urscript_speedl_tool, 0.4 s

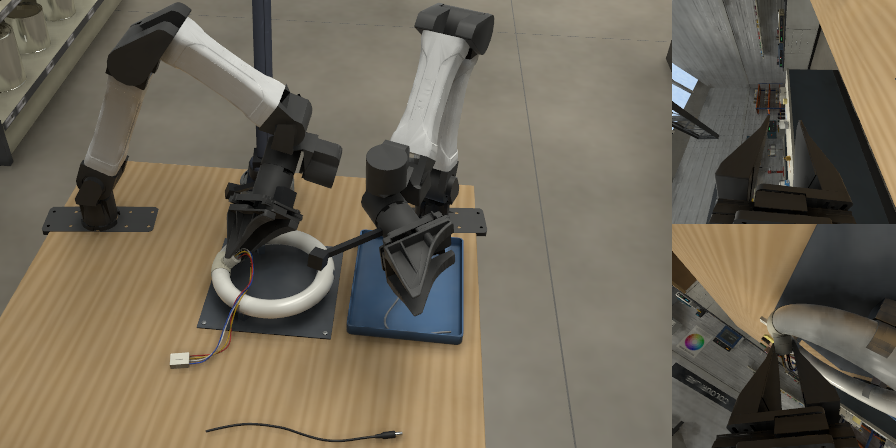R -156 872 940, -26 59 -77, 68 67 28, 21. L 108 745 718, 41 5 -91, 15 98 12, 36. Camera 933, 1 65 76, 100 -1 0

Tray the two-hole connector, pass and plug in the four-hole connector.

speedl(in_tool([0.001, 0.000, 0.001, 0.00, 0.00, -0.01]), a=5) # right
rq_move(136) # right
speedl(in_tool([0.000, 0.000, 0.000, 0.00, 0.00, 0.00]), a=5) # left
rq_move(133) # left
